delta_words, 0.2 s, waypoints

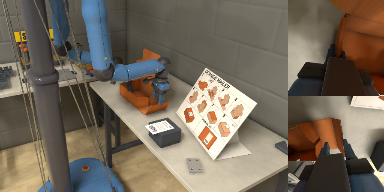R 94 641 1244, -7 99 12, 52 13 -84, 47. L -71 703 1512, 36 91 23, 54 0 -84, 14. Base. Camera 725, 1 44 90, 100 -3 0

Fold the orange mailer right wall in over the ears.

R right 18 down 13 near 27 tipaway 11 tipleft 7 close 1 L right 1 down 9 away 2 tipaway 1 tipright 1 close 2 B500500500
